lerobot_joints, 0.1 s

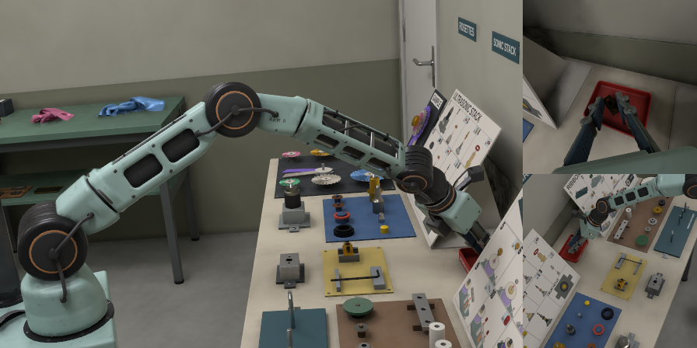R joints -3 57 -11 65 47 25 129, 842 15 43, 63 16 -76, 25 -97 0, 28. Torso joints 274. Base. Camera 131 -1048 646, 23 92 -31, 96 -27 -10
{"j1.pos": -3.1, "j2.pos": 57.4, "j3.pos": -10.8, "j4.pos": 64.8, "j5.pos": 46.7, "j6.pos": 24.6, "j7.pos": 128.8, "grip.pos": 20, "t1.pos": 273.6, "forward.pos": 0.0, "left.pos": 0.0, "turn_left.pos": 0.0}

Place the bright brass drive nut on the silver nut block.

{"j1.pos": -4.5, "j2.pos": 54.7, "j3.pos": -12.9, "j4.pos": 65.8, "j5.pos": 45.3, "j6.pos": 27.1, "j7.pos": 130.7, "grip.pos": 20, "t1.pos": 273.7, "forward.pos": 0.0, "left.pos": 0.0, "turn_left.pos": 0.0}
